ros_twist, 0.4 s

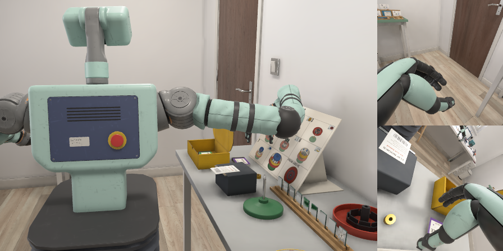R 277 -571 145, 12 -5 -99, 36 93 0, 72, tips 12 -3 104, 17 82 105, 4 82 105. L 479 255 74, -10 -73 -67, -99 13 0, 24, tips 13 -21 104, 18 -58 105, 3 -58 105. Base. Camera -913 -131 515, 96 -13 -24, -13 -99 0

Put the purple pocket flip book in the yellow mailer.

right_twist: {linear: {x: 0.158, y: 0.010, z: -0.070}, angular: {x: -0.01, y: -0.01, z: 0.68}}
right_gripper: {position: 0.072}
right_thumb: {thumb_x: 0.000, thumb_y: 0.000, thumb_z: 0.000}
right_index: {index_x: 0.000, index_y: 0.000, index_z: 0.000}
right_middle: {middle_x: 0.000, middle_y: 0.000, middle_z: 0.000}
left_twist: {linear: {x: -0.001, y: 0.000, z: 0.001}, angular: {x: 0.00, y: 0.00, z: 0.00}}
left_gripper: {position: 0.024}
left_thumb: {thumb_x: 0.000, thumb_y: 0.000, thumb_z: 0.000}
left_index: {index_x: 0.000, index_y: 0.000, index_z: 0.000}
left_middle: {middle_x: 0.000, middle_y: 0.000, middle_z: 0.000}
cmd_vel: {linear: {x: 0.000, y: 0.000}, angular: {z: 0.000}}
